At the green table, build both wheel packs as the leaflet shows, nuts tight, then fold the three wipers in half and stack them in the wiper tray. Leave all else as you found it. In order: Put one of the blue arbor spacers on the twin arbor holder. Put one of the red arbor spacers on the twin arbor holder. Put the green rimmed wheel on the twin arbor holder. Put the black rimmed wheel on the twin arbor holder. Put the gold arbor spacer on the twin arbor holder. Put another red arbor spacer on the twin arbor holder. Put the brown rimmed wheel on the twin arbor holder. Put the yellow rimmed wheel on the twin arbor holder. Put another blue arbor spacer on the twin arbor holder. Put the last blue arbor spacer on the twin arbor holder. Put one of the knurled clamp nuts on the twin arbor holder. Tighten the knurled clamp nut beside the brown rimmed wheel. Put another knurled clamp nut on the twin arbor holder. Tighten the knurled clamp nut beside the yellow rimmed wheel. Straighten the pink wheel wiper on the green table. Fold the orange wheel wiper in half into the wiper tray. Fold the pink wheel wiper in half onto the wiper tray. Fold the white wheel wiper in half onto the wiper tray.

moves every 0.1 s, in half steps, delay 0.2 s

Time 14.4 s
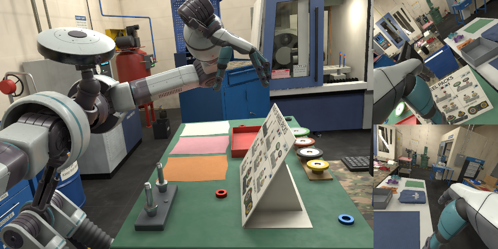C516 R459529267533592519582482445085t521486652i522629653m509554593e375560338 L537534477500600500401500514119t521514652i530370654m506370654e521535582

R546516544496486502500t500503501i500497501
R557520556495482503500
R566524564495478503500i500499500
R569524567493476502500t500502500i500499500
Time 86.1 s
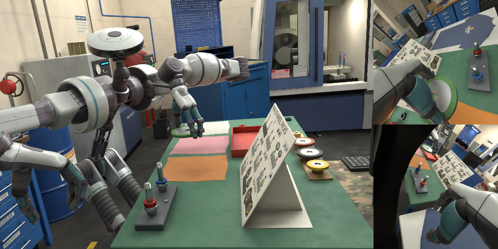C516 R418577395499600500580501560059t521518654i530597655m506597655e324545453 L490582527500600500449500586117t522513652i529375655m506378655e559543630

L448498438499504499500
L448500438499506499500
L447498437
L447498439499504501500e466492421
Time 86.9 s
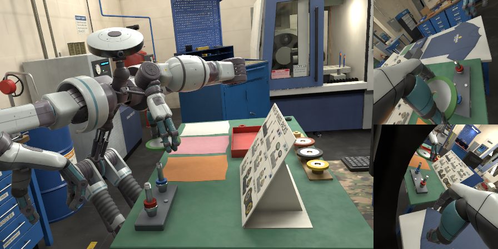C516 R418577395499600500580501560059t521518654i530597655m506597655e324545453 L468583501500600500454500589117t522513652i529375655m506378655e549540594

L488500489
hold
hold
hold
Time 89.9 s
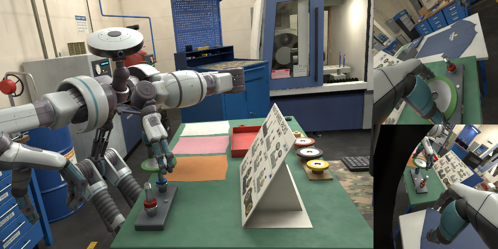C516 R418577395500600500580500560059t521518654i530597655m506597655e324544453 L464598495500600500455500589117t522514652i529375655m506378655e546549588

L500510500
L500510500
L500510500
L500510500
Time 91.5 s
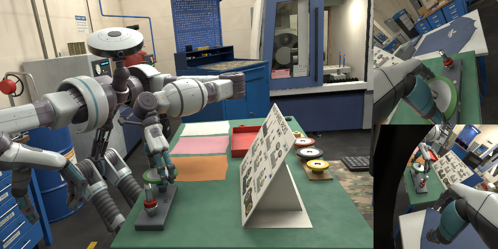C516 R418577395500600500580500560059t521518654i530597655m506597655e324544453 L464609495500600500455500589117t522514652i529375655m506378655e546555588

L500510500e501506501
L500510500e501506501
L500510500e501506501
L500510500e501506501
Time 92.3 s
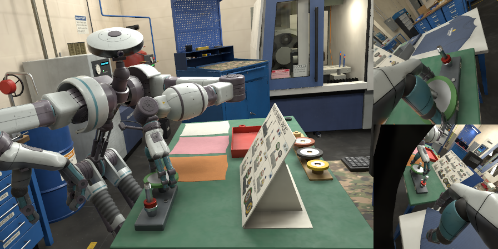C516 R418577396500600500580500560059t521518654i530597655m506597655e324544453 L464613495500600500455500589117t522514652i529376655m506378655e546557588

hold
hold
hold
hold
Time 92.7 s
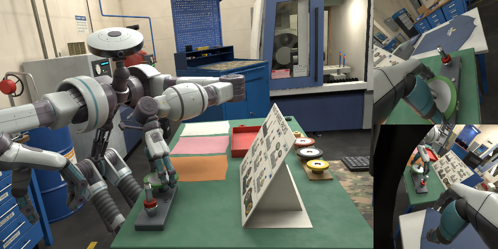C516 R418577395499600500580500560059t521518654i530597655m506597655e324544453 L464613495500600500455500589117t522514652i529376655m506378655e546557588

hold
L500500500t500486503i499506501m501508500
Lt500499500i500501500m500501500
L500500500499500501500t500501500i500499500m500499500
hold
Lt500500499i500499500m500499500
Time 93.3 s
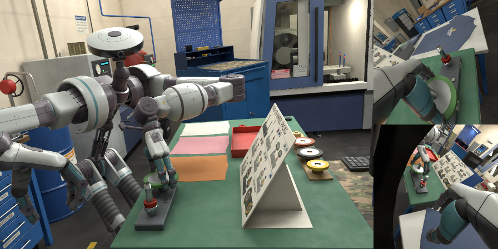C516 R418577395500600500580500560059t521518654i530597655m506597655e324544453 L464613495500600500455500589119t522516651i529375654m506377655e546557588

L500500500t500500499m500499500
Lt500506497i500495499m500494500
Lt500510494i500490495m500488496
Lt500508495i500491495m500488495
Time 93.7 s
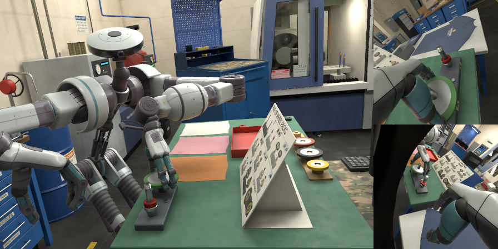C516 R418577396500600500580500560059t521518654i530597655m506597655e324544453 L464613495500600500455500589119t522516650i529373654m506375655e546558588

Lt500502498i500491495m500492496
Lt502499501
Lt502498502i501492496
Lt502498502
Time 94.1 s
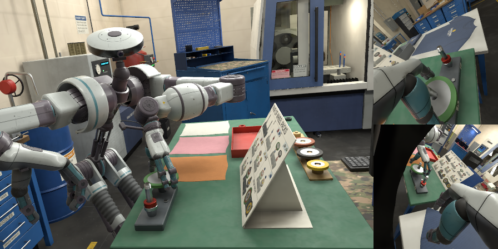C516 R418577396500600500580500560059t521518654i530597655m506597655e324544453 L464613495500600500455500589119t522524645i529366652m506362650e546558588

Lt498498501
hold
Li500495497
Li500495497
Li500495497
hold
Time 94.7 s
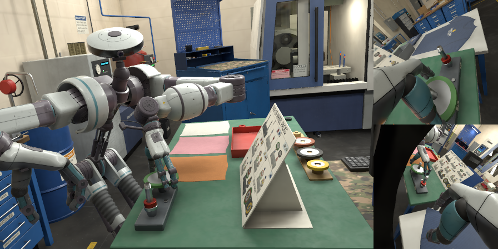C516 R418577395500600500580500560059t521518654i530597655m506597655e324544453 L464613495500600500455500589119t522522648i530364651m506362650e546558588

L500496500
L500484500
L500468500
L500452500
L501440501e500460500
L501428501e501454501
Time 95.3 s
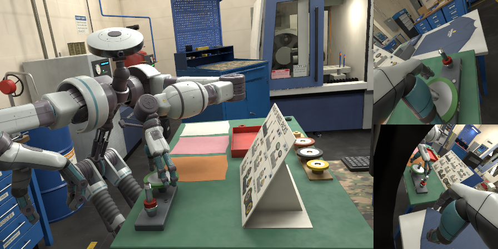C516 R418577395500600500580500560059t521518654i530597655m506597655e324544453 L464609495500600499455500589119t522522648i530364651m506362650e546556588

L506426505e502454507
L515434513e508464518
L524446524i500496497e513470530
L535462536e520482544
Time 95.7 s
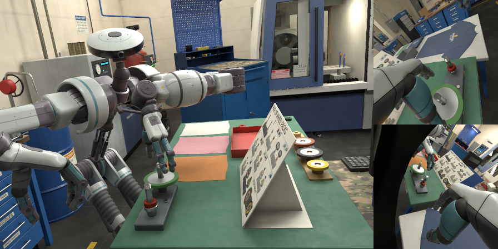C516 R418577395499600500580500560059t521518654i530597655m506597655e324544453 L465596495500600499455500589119t522522648i530364651m506362650e547548589

L542472543t500499501m500501501e525482559
L551488554
L556492558500498500500t500498501i501496498m500502501
L560500562
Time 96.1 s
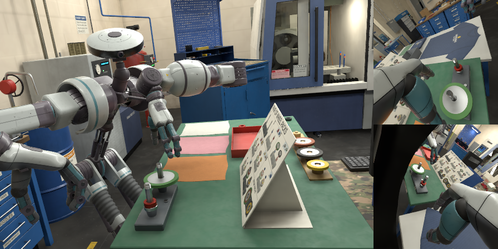C516 R418577395500600500580500560059t521518654i530597655m506597655e324544453 L471587502500600500455500589119t522522648i529365651m506362650e551543598

L559498560i500497498
L559500560i500497498e522506592
L559498560503498500500t500499501i500498499m500501501e521500597
L560498562e517502601
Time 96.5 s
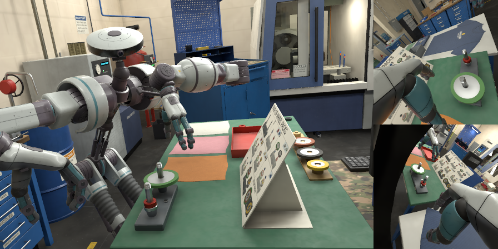C516 R418577396500600500580500560059t521518654i530597655m506597655e324544453 L483586514500600499454501589119t522520649i530366652m506364651e557545616

L559496560t500498501i500498499m500502501e511506598
L557500562500498500500e509510604
L557498562i500498499e502508603
L560496562e496508604
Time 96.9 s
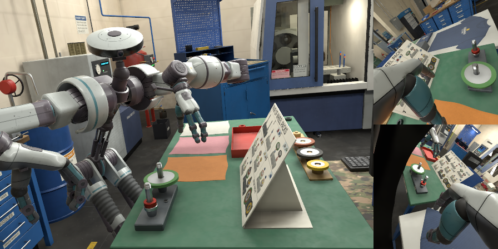C516 R418577396500600500580500560059t521518654i530597655m506597655e324544453 L495585527500600500454500589119t522519650i530368653m506365652e560546637

L559498560t500499500i500498499m500501501e492508602
L560500562501498501500e488506607
L559498560t500499501m500501501
L557498562
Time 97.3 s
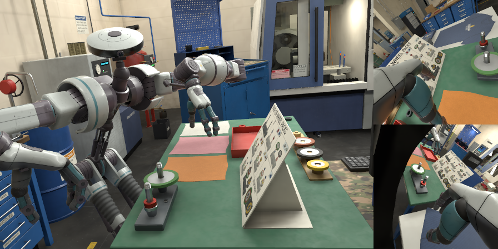C516 R418577396500600500580500560059t521518654i530597655m506597655e324544453 L507585540500600499453501588119t522517650i529371654m506366652e560548659

L557498562501498499500t500499501i501496499m500501501
L560498562m500501500
L559498560t500498500i500498499m500502500e466498595
L560498559500498500500
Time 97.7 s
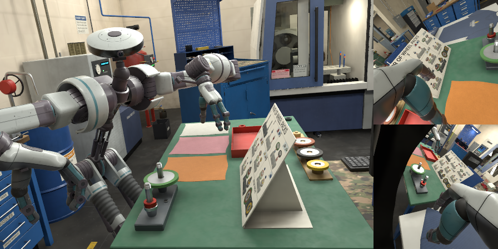C516 R418577396500600500580500560059t521518654i530597655m506597655e324544453 L519585553500600500452500588119t522516651i530372654m506367654e555550681

L560498556t500499500
L564502549
L570504538
L574508528
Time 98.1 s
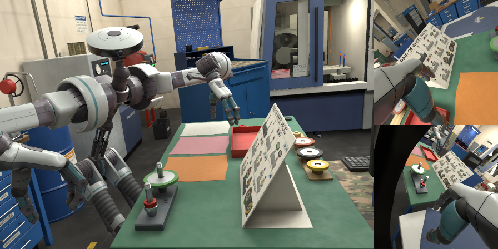C516 R418577396500600500580500560059t521518654i530597655m506597655e324544453 L532584566500600500451500587119t522514651i530370653m506369654e547550700

L576510520500502500500t500499501i500501501m500501501
L580512509
L584512505501502499500
L584514502501502499500e500502503
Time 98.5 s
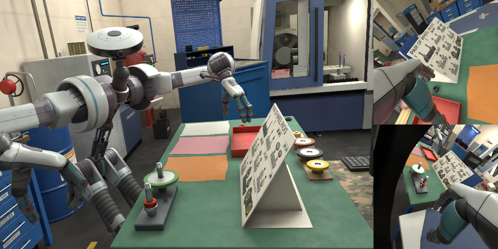C516 R418577396500600500580500560059t521518654i530597655m506597655e324544453 L546585572499600500452500588119t522514651i530370653m506369654e542552709

L584514502500504500500t500501500i500499500e501502499
L584514502t500497501i500501500m500502500e503506497
L584512502499502499500t500499500i500501500m500501500e504502493
L584514502500502497500e506506490
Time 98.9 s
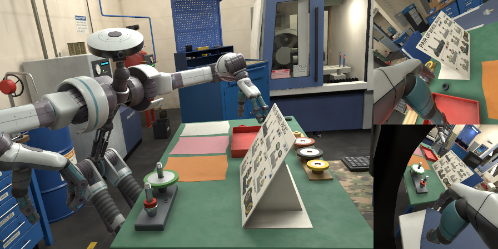C516 R418578395499600500580501560059t521518654i530597655m506597655e324545453 L564588573499600500454499589119t522514652i530370653m506370654e542553710

L582514498500504497500i500497499m500501500e510508482
L577516491e514508475
L573514482500502500500e518506468
L565518472t500499500e520508462
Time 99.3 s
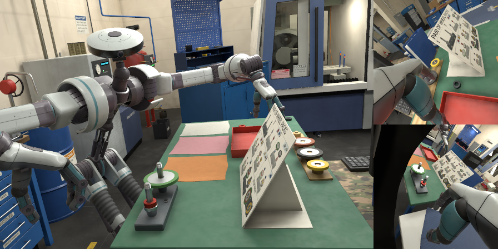C516 R418577396499600500580501560059t521518654i530597655m506597655e324544453 L581591574499600500456500590119t522512652i529376655m506371654e543555707

L560518460t500499501e525506450
L549522448
L543524437500500497500
L540524431
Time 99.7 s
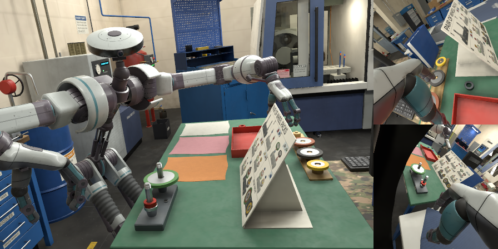C516 R418577396499600500580501560059t521518654i530597655m506597655e324544453 L596594568499600500457499590118t522512652i529375655m506372654e548556699

L541524430
L540522428
L538520430i500498499m500501500e520506429
L535520437e517504432
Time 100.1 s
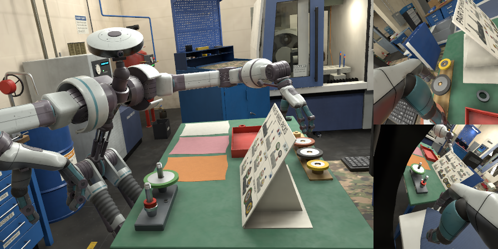C516 R418577395499600500580501560059t521518654i530597655m506597655e324544453 L605599555499600500457499590118t522512652i529375655m506372654e554559684

L528516447e512504444
L520512462
L513506477
L505502488
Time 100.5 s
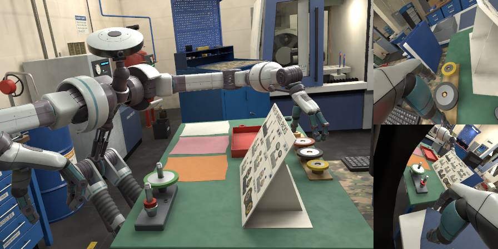C516 R418577395499600500580501560059t521518654i530597655m506597655e324544453 L612604542499600500457499590116t522512652i529378656m506372654e558560670

hold
hold
hold
L499506499
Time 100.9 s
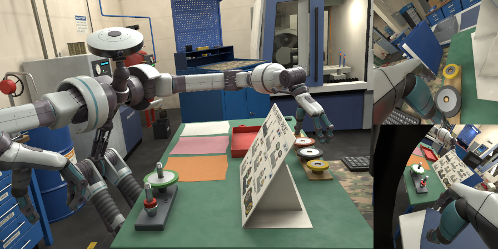C516 R418577396499600500580501560059t521518654i530597655m506597655e324544453 L614604538500600500457500590116t522512652i529378656m506372654e559561666

L498512496t500499501i501495499m500501500
L498520493
L495528490t500498501m500502500
L494536489t500496501m500501500
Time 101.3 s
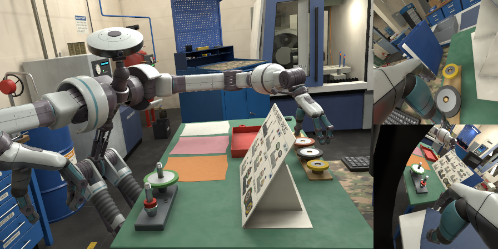C516 R418577396500600500580500560059t521518654i530597655m506597655e324544453 L614605538500600500457500590116t522512653i529377656m506373654e558561666

L495538490t500499500i500501500
L498534493
L498532496e500506497
L499524499
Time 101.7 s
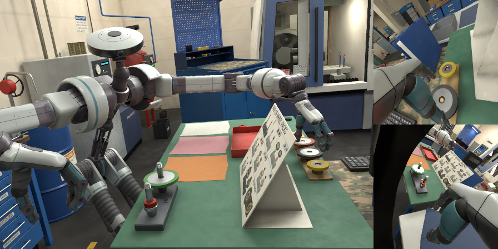C516 R418577395500600500580500560059t521518654i530597655m506597655e324544453 L613612536500600500457500590114t522508653i530374655m506374654e558564665

L499516499
hold
hold
hold
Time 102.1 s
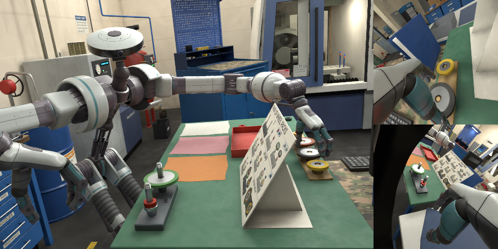C516 R418577396500600500580500560059t521518654i530597655m506597655e324544453 L613617535500600500457500590114t522509653i530375655m506374654e558565665

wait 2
L501506501
L500510500
L500514500
L500512500
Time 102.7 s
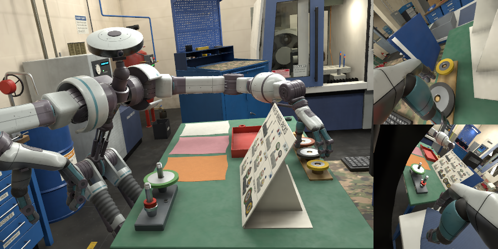C516 R418577396500600500580500560059t521518654i530597655m506597655e324544453 L613618535500600500457500590114t522509653i530375655m506374654e558566665

L500512500
L500510500
L500510500
L500508500
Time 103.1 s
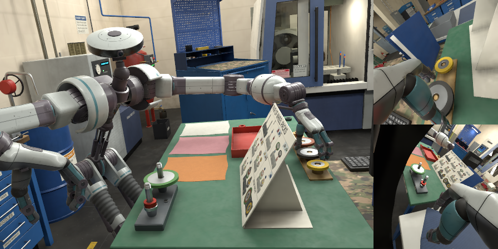C516 R418577395500600500580500560059t521518654i530597655m506597655e324544453 L613620535500600500457500590114t522509653i530375655m506374654e558567665

L500506500
hold
hold
hold
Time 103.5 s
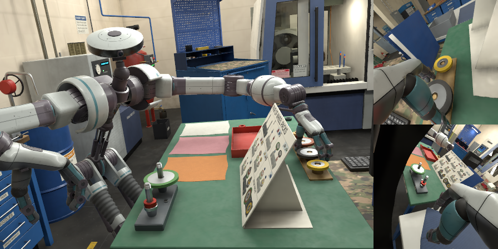C516 R418577395500600500580500560059t521518654i530597655m506597655e324544453 L613622535500600500457500590114t522509653i530375655m506374654e558568665

Lt500495500i500503500m500504500
Lt500494500i500505500m500505500
Lt500494500i500504500m500505500
Lt500501500i500504500m500505500
Li500504500m500505500
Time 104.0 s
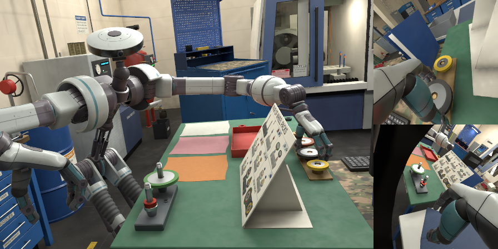C516 R418577396500600500580500560059t521518654i530597655m506597655e324544453 L613622535500600500457500590105t522504653i530379655m506378654e558568665

Li500504500m500505500
Li500504500m500505500
Li500504500m500505500
Li500504500m500505500
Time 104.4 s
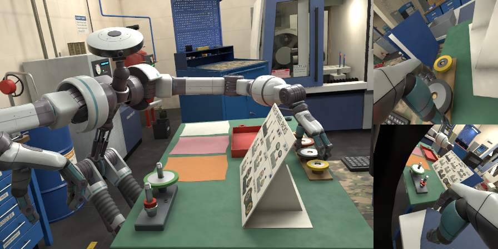C516 R418577395500600500580500560059t521518654i530597655m506597655e324544453 L613622535500600500457500590102t522506653i530384655m506384654e558568665

Li500504500m500505500
Li500504500m500505500
Li500504500m500505500
Li500504500m500501500
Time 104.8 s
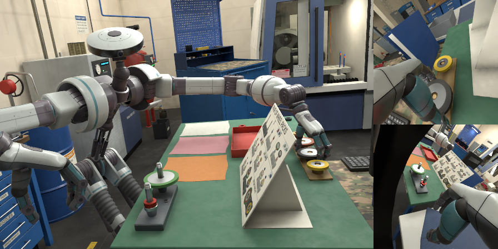C516 R418577395500600500580500560059t521518654i530597655m506597655e324544453 L613622535500600500457500590096t522506653i530389655m506390654e558568665

Lt500494501i500501500m500501500
Lt500484502i500506500m500504500
Lt500475502i500512500m500507499
Lt500475502i500515500m500509499
Lt500475502i499516500m500510499
Lt501476501i499516499
Lm500510499
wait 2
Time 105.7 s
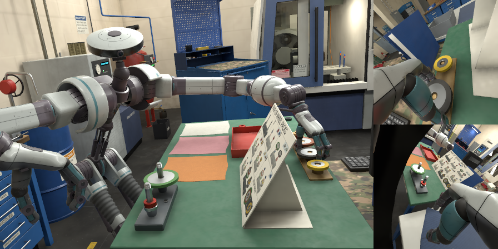C516 R418577395500600500580500560059t521518654i530597655m506597655e324544453 L613622535500600500457500590090t522503654i530392655m506393654e558568665

hold
L501498499
hold
L501494499
L501488499
L500482500
L499478499
